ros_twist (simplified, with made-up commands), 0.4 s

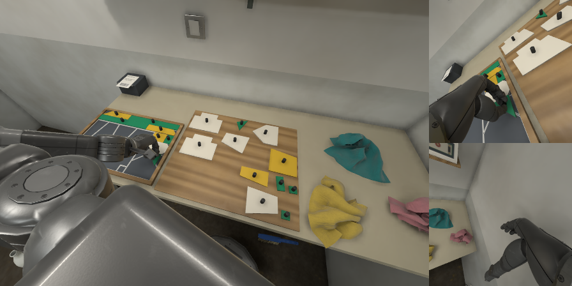R 347 -464 623, 1 0 -100, 87 -50 0, 96, tips 15 -12 123, 21 106 124, 4 106 125, -13 107 122, -28 104 102. L 232 451 42, 3 1 -100, -94 -35 -3, 4, tips 15 -36 124, 25 -53 126, 6 -57 125, -10 -43 56, -22 -42 51. Base. Head 33 52. Camera 53 41 601, 51 34 -79, 55 -84 0

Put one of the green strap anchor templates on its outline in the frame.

right_twist: {linear: {x: 0.000, y: 0.000, z: 0.000}, angular: {x: 0.00, y: 0.00, z: 0.00}}
right_gripper: {position: 0.096}
right_thumb: {thumb_x: 0.000, thumb_y: 0.000, thumb_z: 0.000}
right_index: {index_x: 0.000, index_y: 0.000, index_z: 0.000}
right_middle: {middle_x: 0.000, middle_y: 0.000, middle_z: 0.000}
right_ring: {ring_x: 0.000, ring_y: 0.000, ring_z: 0.000}
right_little: {little_x: 0.000, little_y: 0.000, little_z: 0.000}
left_twist: {linear: {x: 0.008, y: -0.004, z: -0.002}, angular: {x: 0.00, y: 0.00, z: 0.00}}
left_gripper: {position: 0.000}
left_thumb: {thumb_x: 0.000, thumb_y: 0.000, thumb_z: 0.000}
left_index: {index_x: 0.000, index_y: 0.000, index_z: 0.000}
left_middle: {middle_x: 0.000, middle_y: 0.000, middle_z: 0.000}
left_ring: {ring_x: 0.000, ring_y: 0.000, ring_z: 0.000}
left_little: {little_x: 0.000, little_y: 0.000, little_z: 0.000}
cmd_vel: {linear: {x: 0.000, y: 0.000}, angular: {z: 0.000}}
head: {pan: 0.00, tilt: 0.00}
